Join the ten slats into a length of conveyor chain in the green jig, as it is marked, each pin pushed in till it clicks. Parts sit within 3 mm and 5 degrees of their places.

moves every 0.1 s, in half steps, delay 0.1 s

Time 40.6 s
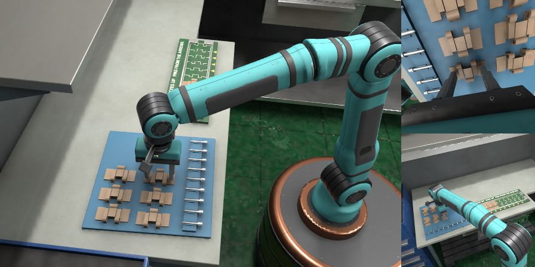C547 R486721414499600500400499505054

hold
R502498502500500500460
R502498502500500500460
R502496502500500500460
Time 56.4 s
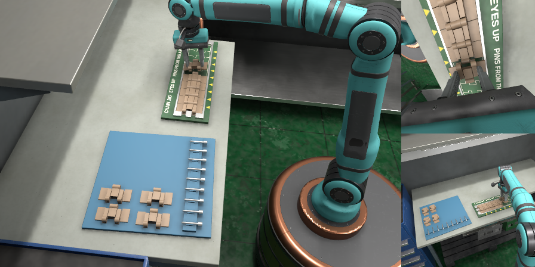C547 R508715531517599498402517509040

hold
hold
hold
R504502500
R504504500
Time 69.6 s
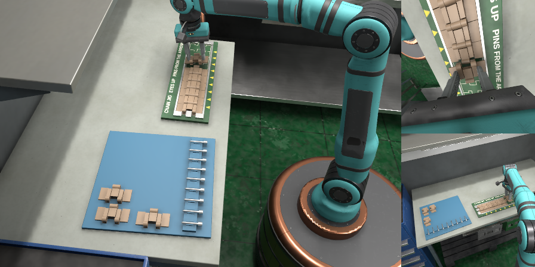C547 R509715540517598498402517509040

hold
R504500498
R504504498
R506508499
hold
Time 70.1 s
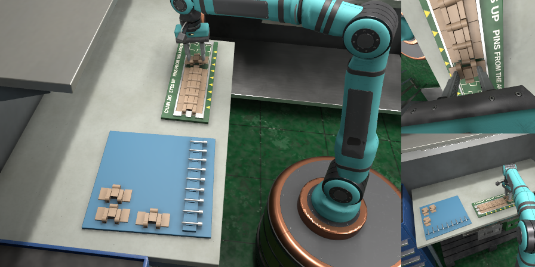C547 R509716539517598498402517509040

R506506499498500502500
R506504497498500504500
R504508498501500510500
R504510498501500516500
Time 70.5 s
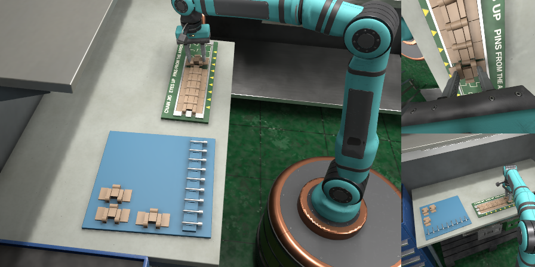C547 R510717540516599498402516509040

R504510498502500520500
R504510498502500520500
R502510498502500518500
R502508498503500514500
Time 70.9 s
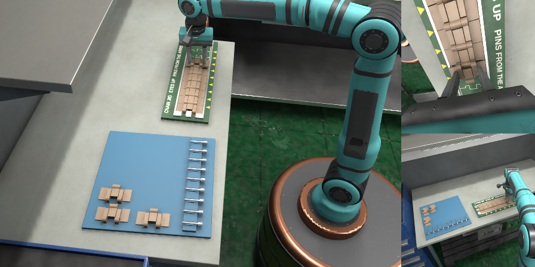C547 R510719539507600498401507509040

R502508498501500510500
R502508498501500508500
R502504498501500506500
hold
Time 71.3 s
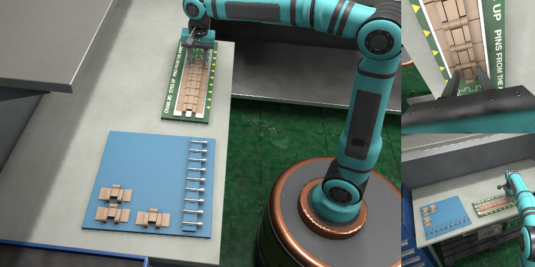C547 R510721539501600499400501509040

hold
hold
R502498498500500500514
hold
hold
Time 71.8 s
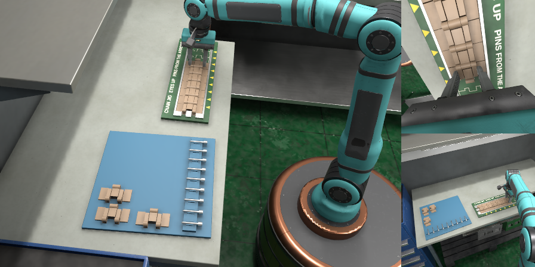C547 R510721539500600500400500509049

hold
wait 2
R502482498
R501466494
R494456474
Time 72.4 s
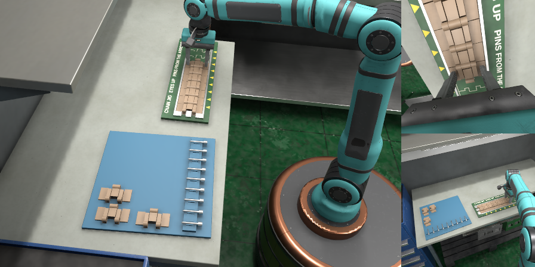C547 R510720539500600499400500509054

R483456447
R470466414
R460478387
R454488368500498500500
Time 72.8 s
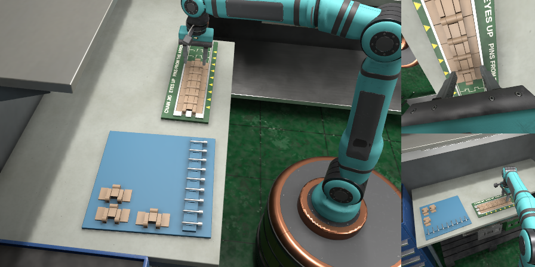C547 R507714531500600500400500509054

R451494360
R451496358
R450498358
R450498358
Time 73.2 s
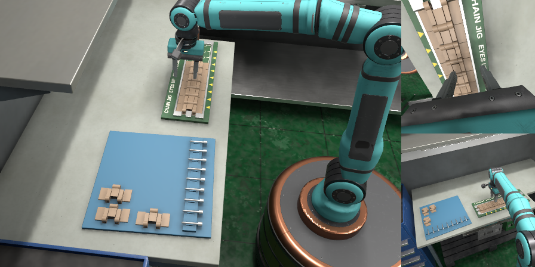C547 R499713510500600500400500508054

R450498356498498502500
R450498356
R450498356
R449498358
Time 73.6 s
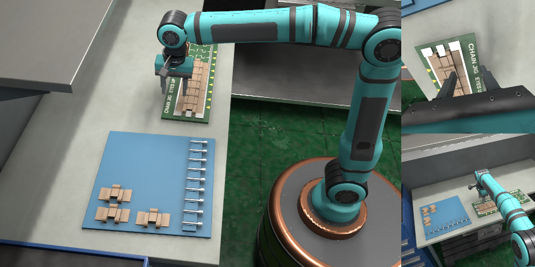C547 R491713488500600500400500508054

R449498357
R449498357500498500500
R449498357
R451498357
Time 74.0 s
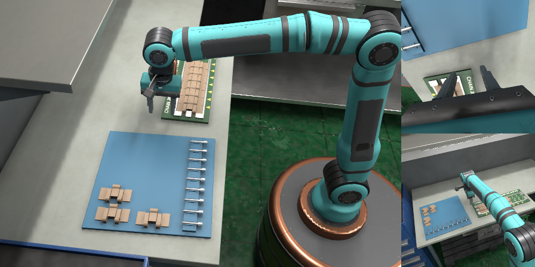C547 R483713466500600500400500507054

R450498357
R450498357498498500500
R450496357
R451498359
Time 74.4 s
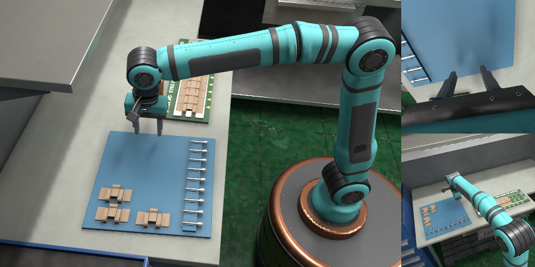C547 R475713444500600501400500506054

R449498359
R449498359
R449498359
R452500363498498500500
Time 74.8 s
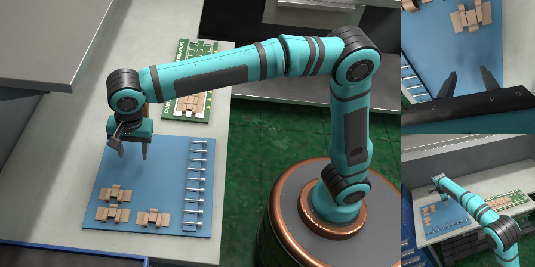C547 R466713422500600500400500506054

R454504370
R464512396
R474518425
R488514459
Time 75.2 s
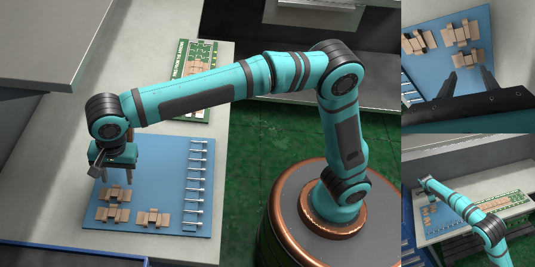C547 R459715403500600500400500505054

hold
hold
hold
hold
hold
